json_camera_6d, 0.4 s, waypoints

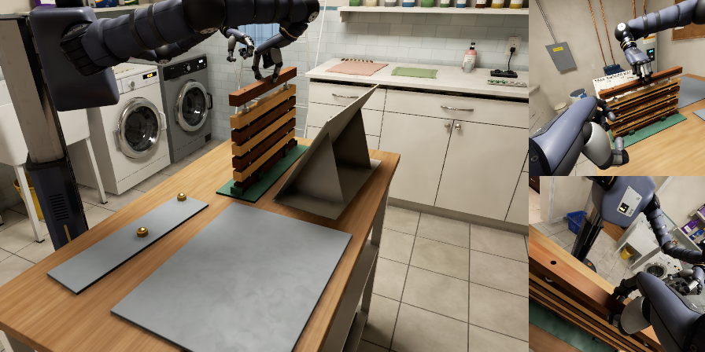R 9 -288 1111, 0 89 45, -91 -19 37, 22, tips 15 29 124, 23 66 125, 6 66 125, -10 42 56, -21 38 54. L -88 -409 1331, -2 100 -7, -84 2 54, 19, tips 17 -23 107, 17 -71 108, 6 -44 74, -10 -40 66, -22 -39 59. Base. Camera 550, -1 -89 -46
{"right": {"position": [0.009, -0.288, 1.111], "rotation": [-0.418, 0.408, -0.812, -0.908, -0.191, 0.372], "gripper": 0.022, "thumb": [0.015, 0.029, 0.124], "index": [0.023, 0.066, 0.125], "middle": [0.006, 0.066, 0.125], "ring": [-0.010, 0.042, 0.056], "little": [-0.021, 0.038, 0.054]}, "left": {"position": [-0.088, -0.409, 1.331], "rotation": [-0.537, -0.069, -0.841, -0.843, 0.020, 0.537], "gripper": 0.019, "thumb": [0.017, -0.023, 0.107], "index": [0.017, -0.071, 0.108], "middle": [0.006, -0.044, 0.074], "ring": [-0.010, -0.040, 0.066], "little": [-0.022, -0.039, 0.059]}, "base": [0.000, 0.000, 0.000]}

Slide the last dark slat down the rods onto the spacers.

{"right": {"position": [0.010, -0.288, 1.113], "rotation": [-0.418, 0.408, -0.812, -0.908, -0.191, 0.372], "gripper": 0.007, "thumb": [0.019, 0.064, 0.108], "index": [0.021, 0.048, 0.119], "middle": [0.005, 0.048, 0.117], "ring": [-0.011, 0.043, 0.056], "little": [-0.020, 0.038, 0.054]}, "left": {"position": [-0.088, -0.409, 1.331], "rotation": [-0.537, -0.069, -0.840, -0.843, 0.020, 0.537], "gripper": 0.019, "thumb": [0.017, -0.023, 0.107], "index": [0.017, -0.071, 0.108], "middle": [0.006, -0.044, 0.074], "ring": [-0.010, -0.040, 0.065], "little": [-0.021, -0.039, 0.058]}, "base": [0.000, 0.000, 0.000]}
